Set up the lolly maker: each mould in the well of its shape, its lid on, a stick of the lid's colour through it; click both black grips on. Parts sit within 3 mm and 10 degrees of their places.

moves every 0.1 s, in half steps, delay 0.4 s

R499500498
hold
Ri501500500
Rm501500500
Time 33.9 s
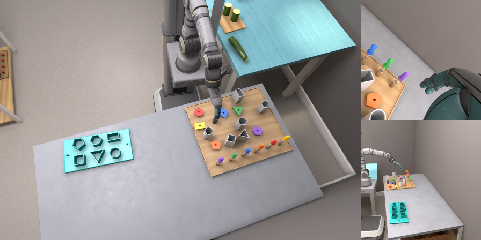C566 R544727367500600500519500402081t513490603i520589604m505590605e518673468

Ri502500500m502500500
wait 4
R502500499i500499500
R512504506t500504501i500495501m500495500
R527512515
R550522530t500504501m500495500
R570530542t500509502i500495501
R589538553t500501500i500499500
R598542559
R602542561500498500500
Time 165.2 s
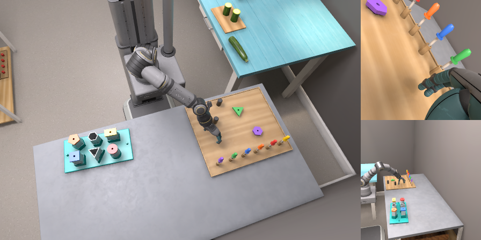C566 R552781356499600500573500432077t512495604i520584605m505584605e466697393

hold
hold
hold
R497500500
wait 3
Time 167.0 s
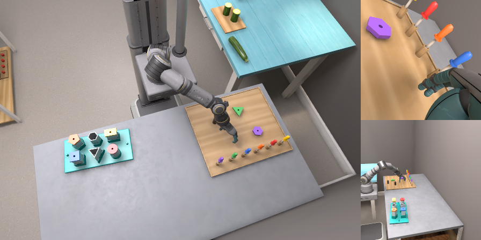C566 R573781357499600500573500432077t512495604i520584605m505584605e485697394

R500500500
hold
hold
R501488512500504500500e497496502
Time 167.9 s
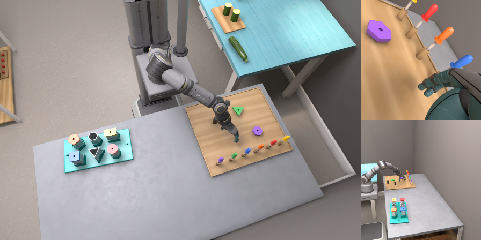C566 R572780358500600500572500431077t512495604i520584605m505584605e484697394

R515430572500532500500
R510448553500520500500
R505472529
hold
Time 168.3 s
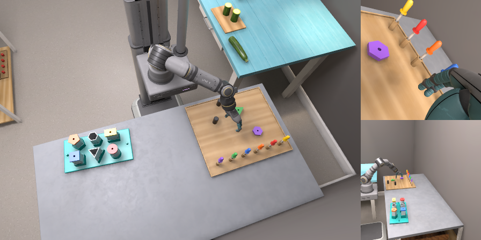C566 R575767370500600500557500418077t512495604i520584605m505584605e486690401

R500496503
hold
hold
hold
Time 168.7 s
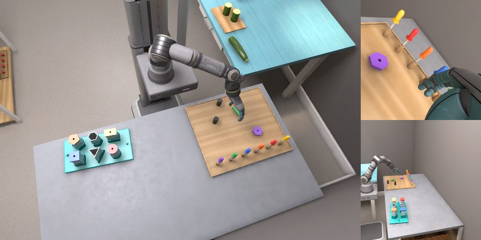C566 R577759379500600499547500412077t512495604i520584605m505584605e489684409

R498494497
R500478493499504496500
R499456488497508490500
R499432486493510485500e478484524
R498410484491512482500e473480533
R497392487487516480500e471476545
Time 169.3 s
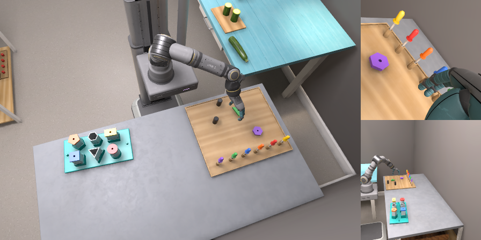C566 R577758379500600500547500412077t512495604i520584605m505584605e488684409

R496378491485518477500
R496374501482518476500
R497378512480516480500e487472578
R503392523479516483500e502474584
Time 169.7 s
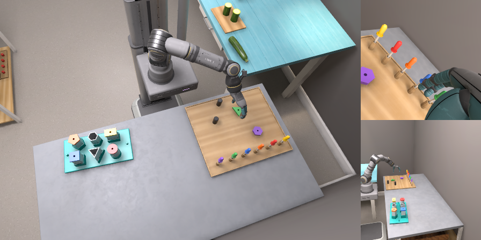C566 R577746377509599495541492409077t512495604i520584605m505584605e485681413

R511416534481516489500e517478588
R522446541485514494500e534484584
R531480544489514499500e551492577
R538518544494512505500e564500564
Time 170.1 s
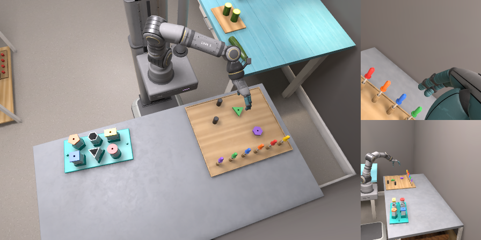C566 R577724377521596483529477407077t512495604i520584605m505584605e481677424

R544552537500512510500e575508548
R543584530505512514500e582514531
R536606520514512515500e583520512
R529622515519512515500e578524496
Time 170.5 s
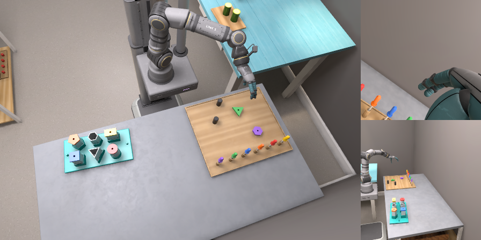C566 R581715384523593472519468407077t512495604i520584605m505584605e485673439

R521626511524514515500e572526482
R512624509525514513500e565526473
R506614508529514511500e553526467
R500598507527512509500e542524466
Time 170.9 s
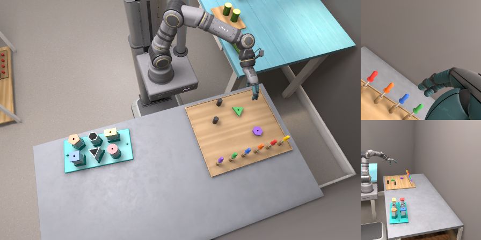C566 R588730390513596474515473405077t512495604i520584605m505584605e499675446

R498580507523510507500e531520468
R495560506518508504500e522516476
R496540505512506503500e512510483
R497520502
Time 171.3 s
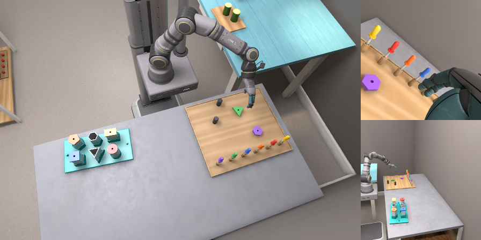C566 R590751392503599489508489401077t512495604i520584605m505584605e511680442

hold
R499500498502500499500
hold
hold
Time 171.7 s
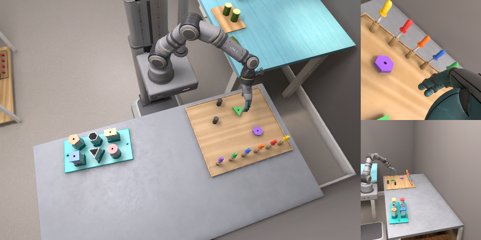C566 R590762394500600499503499400077t512495604i520584605m505584605e516683437

R499500498i500499500
R498514497
R498534497
R499566498
R499586498
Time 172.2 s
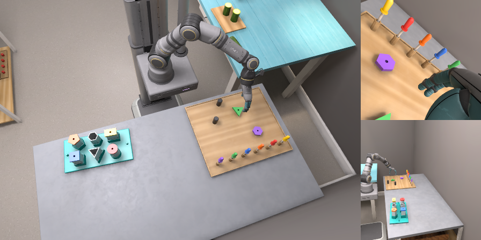C566 R590762394500600500503500400077t512495604i520584605m505584605e516684437

R497584500
R497564500
R497536500
hold
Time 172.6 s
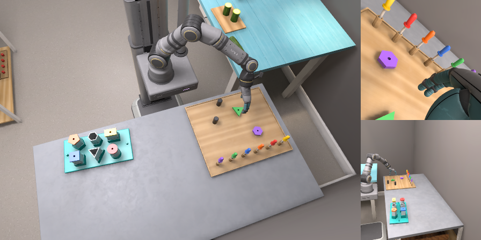C566 R590770394500600500503500400076t512495604i520583605m505584605e520686436

hold
R499500498
hold
R499502498t501503500i500498500m500497500
